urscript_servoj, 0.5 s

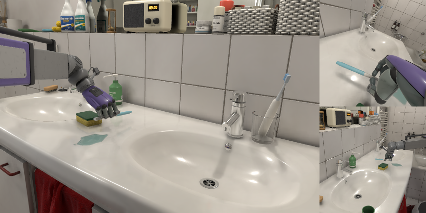R joints -77 82 177 -40 -90 131, 327 612 875, 22 22 -95, 71 -71 0, 0, tips 18 38 104, 19 56 103, 6 33 79, -8 30 71, -17 31 63. Torso joints 647. Camera 371 -249 1162, 15 95 -27, 99 -15 3
servoj([-1.3462, 1.4399, 0.177, -0.6956, -1.5788, 2.2805])
rq_move(255)
set_thumb([0.018, 0.038, 0.104])
set_index([0.019, 0.056, 0.103])
set_middle([0.006, 0.033, 0.079])
set_ring([-0.008, 0.030, 0.071])
set_little([-0.017, 0.031, 0.063])
set_torso([0.647])

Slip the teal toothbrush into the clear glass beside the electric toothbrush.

servoj([-1.2202, 1.5098, 0.155, -0.7722, -1.5696, 1.9618])
rq_move(254)
set_thumb([0.018, 0.040, 0.102])
set_index([0.020, 0.054, 0.102])
set_ring([-0.009, 0.029, 0.070])
set_little([-0.016, 0.031, 0.063])
